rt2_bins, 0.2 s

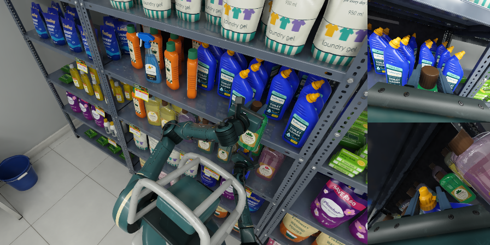R 652 28 240, 98 20 6, 20 -79 -58, 36. L 519 6 632, 99 -12 -6, -12 -99 -1, 35. Base. Camera -144 -125 1168, 58 40 -71, 57 -82 -1

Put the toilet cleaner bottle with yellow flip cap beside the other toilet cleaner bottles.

0 128 128 128 128 128 128 255 128 128 128 128 128 128 197 128 128 128
